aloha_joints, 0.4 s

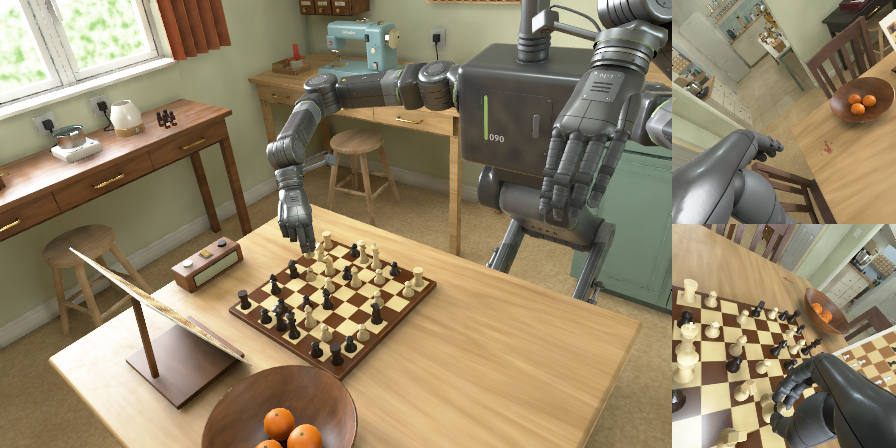R joints 74 76 -77 104 99 -49 -27, 466 -322 841, 0 0 -100, 66 75 1, 9, tips 15 34 124, 24 58 125, 6 58 125, -10 43 56, -22 42 51. L joints 106 45 -52 93 71 -108 39, 519 260 1180, 0 0 -100, -100 0 0, 96, tips 15 12 123, 21 -106 124, 4 -106 125, -13 -107 122, -28 -104 102. Torso joints 230. Base. Camera 1093 433 1496, -59 -61 -53, -66 74 -12
[1.850, 0.781, -0.911, 1.618, 1.244, -1.885, 0.676, 1.00, 0.015, 0.012, 0.123, 0.021, -0.106, 0.124, 0.004, -0.106, 0.125, -0.013, -0.107, 0.122, -0.028, -0.104, 0.102, 1.294, 1.324, -1.350, 1.823, 1.727, -0.851, -0.472, 0.10, 0.015, 0.034, 0.124, 0.024, 0.058, 0.125, 0.006, 0.058, 0.125, -0.010, 0.043, 0.056, -0.022, 0.042, 0.051, 0.230, 0.000, 0.000, 0.000]

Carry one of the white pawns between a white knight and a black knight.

[1.850, 0.780, -0.911, 1.616, 1.243, -1.885, 0.675, 1.00, 0.015, 0.012, 0.123, 0.021, -0.106, 0.124, 0.004, -0.106, 0.125, -0.013, -0.107, 0.122, -0.028, -0.104, 0.102, 1.186, 1.379, -1.365, 1.765, 1.831, -0.779, -0.690, 0.00, 0.016, 0.043, 0.121, 0.023, 0.053, 0.123, 0.006, 0.054, 0.123, -0.010, 0.044, 0.056, -0.022, 0.042, 0.051, 0.230, 0.000, 0.000, 0.000]
